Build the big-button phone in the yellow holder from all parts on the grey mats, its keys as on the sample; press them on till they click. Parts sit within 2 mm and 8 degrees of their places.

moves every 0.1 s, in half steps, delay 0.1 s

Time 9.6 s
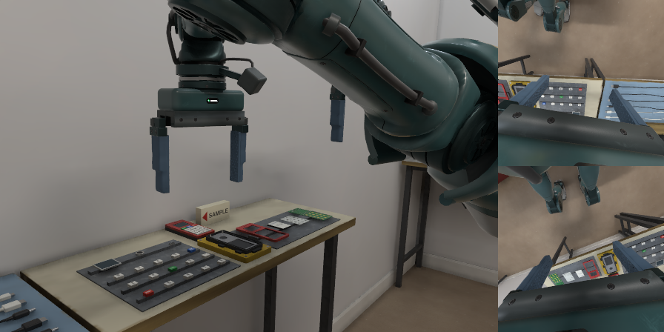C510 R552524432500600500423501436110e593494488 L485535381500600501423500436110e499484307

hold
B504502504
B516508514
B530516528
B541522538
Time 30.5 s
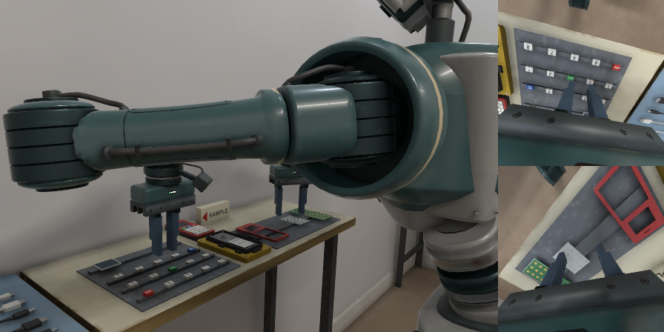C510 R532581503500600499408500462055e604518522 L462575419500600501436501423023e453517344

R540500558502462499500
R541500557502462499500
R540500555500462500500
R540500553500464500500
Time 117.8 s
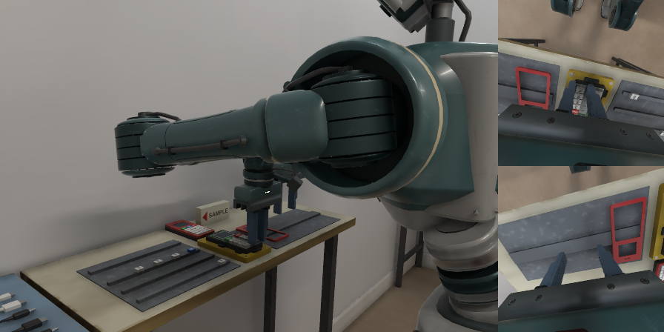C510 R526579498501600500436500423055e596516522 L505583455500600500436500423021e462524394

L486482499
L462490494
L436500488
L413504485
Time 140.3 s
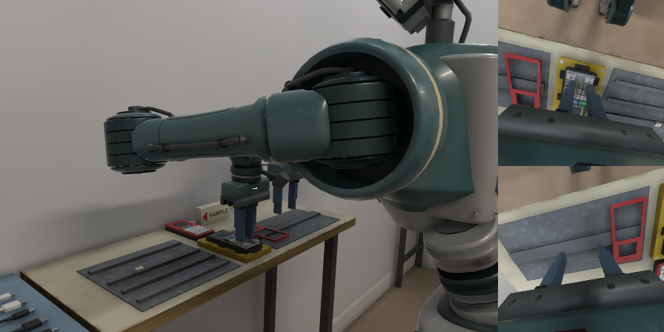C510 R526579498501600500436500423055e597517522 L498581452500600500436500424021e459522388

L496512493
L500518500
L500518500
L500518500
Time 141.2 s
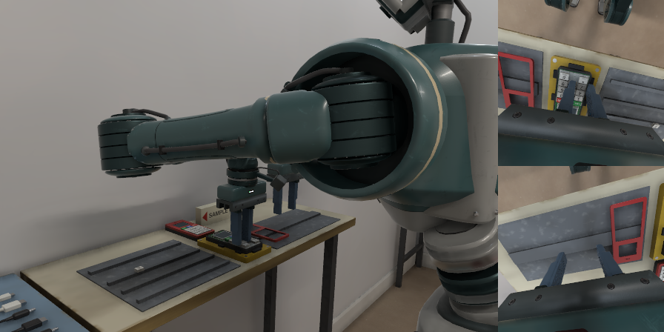C510 R526579498501600500436500423055e597517522 L496581451500600500435500424021e458522386

L435500463
L422502455
L417502451
L416502449
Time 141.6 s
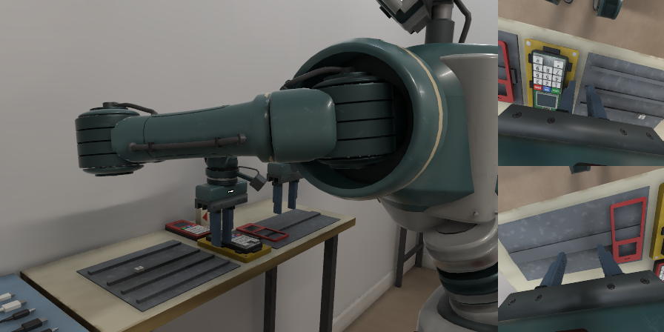C510 R526579498500600500436500423055e597517522 L482580443500600501436500424021e453520371

L414502450
L414502450
L414502450e497486437
L417504451
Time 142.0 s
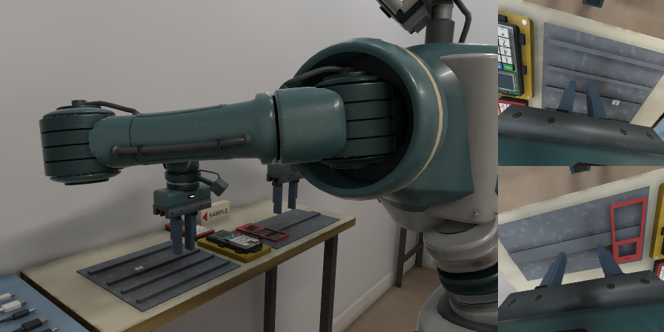C510 R526579498501600500436500423055e597517522 L462581430500600501436501424021e452519356

L427506456
L442510466500498500500
L467516482
L489522493
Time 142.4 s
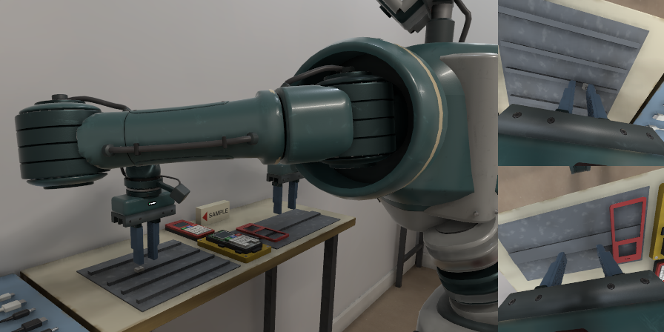C510 R526579498501600500436500423055e597517522 L450582423500600501436501423021e452519349

L499518498
hold
hold
hold
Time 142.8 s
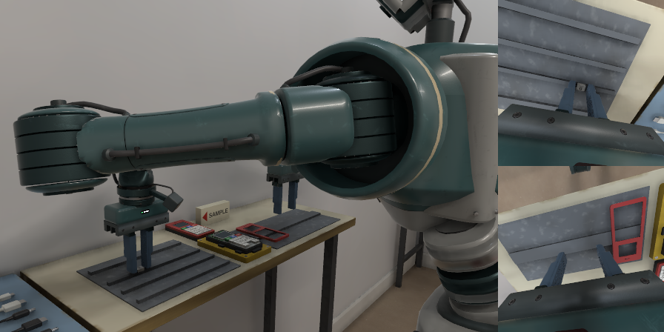C510 R526579498501600500436500423055e597517522 L449585423500600501436501423021e452520349

L500500500500500500489
hold
hold
hold
L504486502
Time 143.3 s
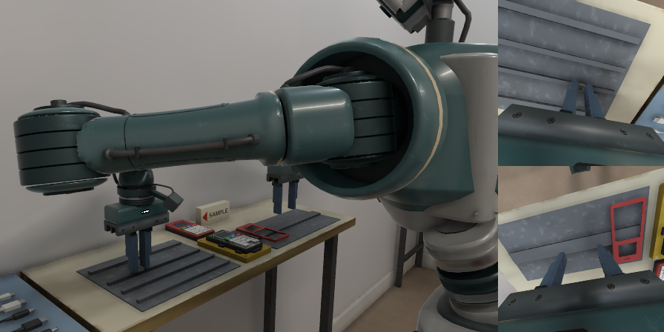C510 R526579498501600500436500423055e597517522 L449585423500600501436501423014e452520349

L511464507500500500496
L534458520500500500505
L566476536
L587492547e498498557
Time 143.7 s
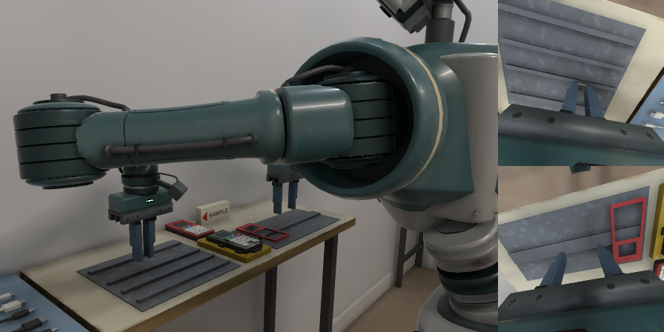C510 R526579498501600500436500423055e596517522 L457579427500600501436501423014e452518352

L594498552e500500569
L594500552e503502570
L596502551
L594500552
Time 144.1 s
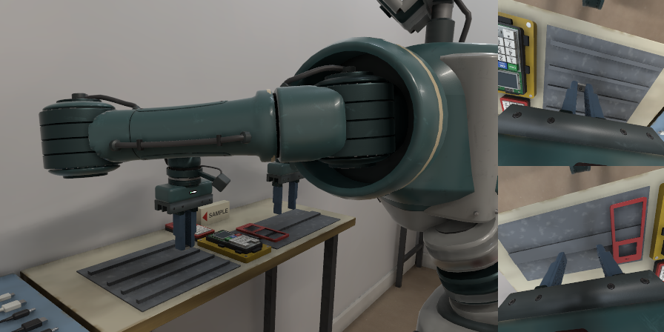C510 R526579498501600500436500423055e596516522 L474579437500600500436500423014e453518368

L594498552500502500500
L590498550
L586500546
L569504537
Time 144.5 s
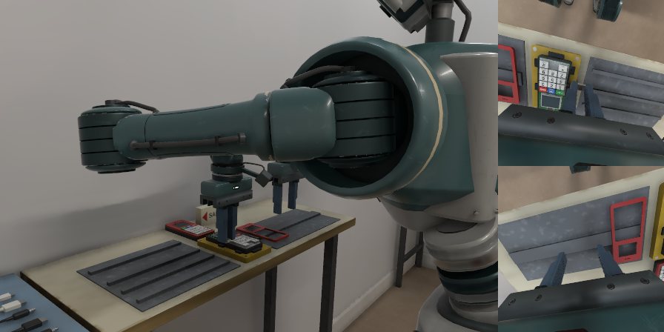C510 R526579498501600500436500423055e596516522 L494578448499600500436500424014e457521385

L543512524
L520514511
hold
hold
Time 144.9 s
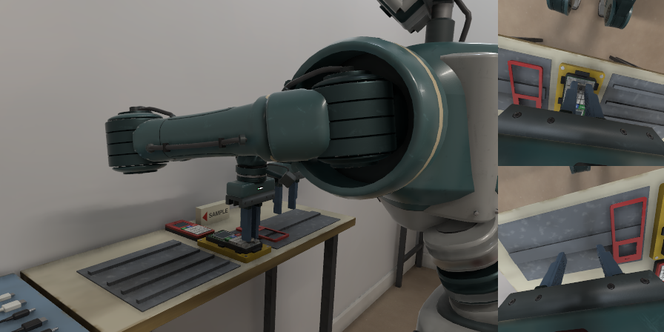C510 R526579498501600500436500423055e596516522 L502581452500600500436500424014e460522391

hold
L500500500
hold
L500502500
L500506500
L500508500
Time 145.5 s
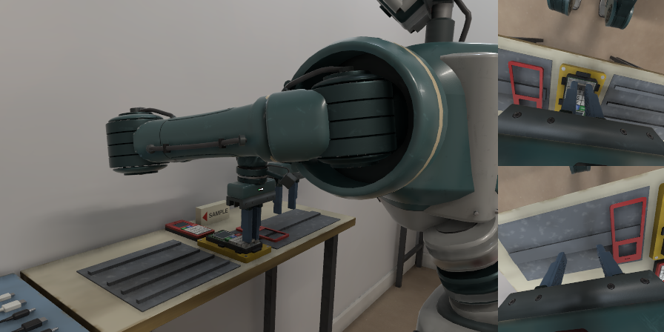C510 R526579498501600500436500423055e597516522 L502581452500600500436500424014e460523391

hold
L500502500
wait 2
R500500500500500500516 L500500500500500500514
L500500500500500500507
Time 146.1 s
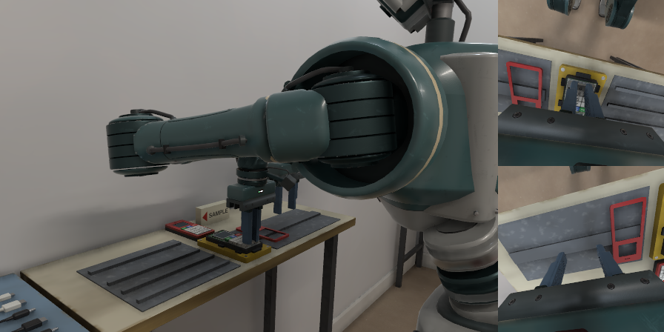C510 R526579498501600500436500423061e597516522 L502582452500600500436500424018e460523391

hold
hold
L500498500e497490499
L500494500
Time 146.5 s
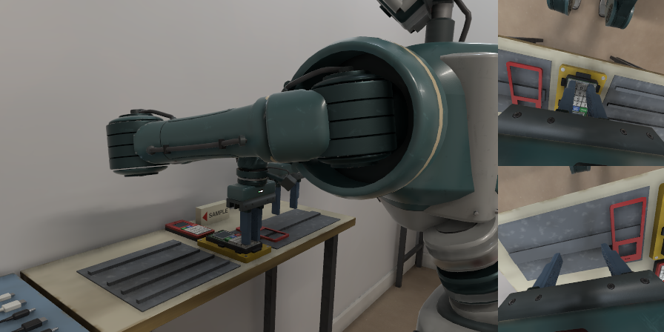C510 R526579498501600500436500423071e597517522 L502582452500600500436500424021e460522391

L494492494
L486496483
L484502479
L491510489
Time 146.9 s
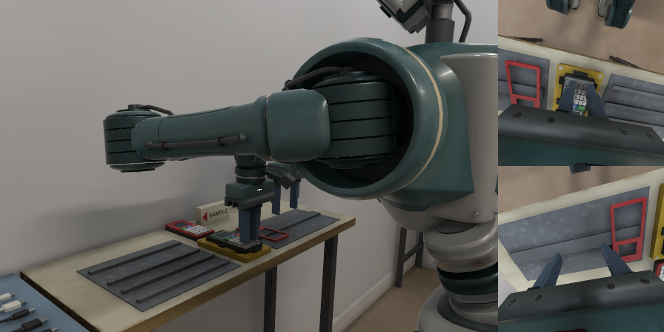C510 R526579498501600500436500423071e597517522 L500581450499600500436500424021e458521388

L499516498
L500518500
L500520500
hold
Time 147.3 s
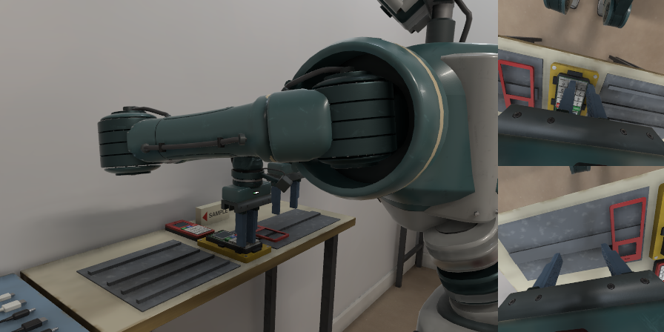C510 R526578498500600500436500423071e597516522 L500582449500600501435500424021e458522387

L500510500
L500496500
L491486492
L473480476
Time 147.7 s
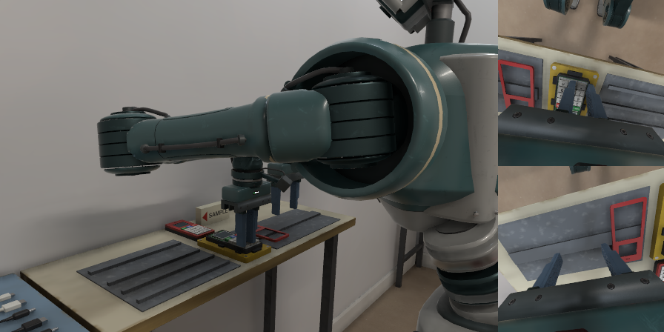C510 R526579498501600500436500423071e597517522 L499581449500600500435500424021e458522386

L453478458
L439476445
R492502491 L431472438
R478504473 L427472436e482474411
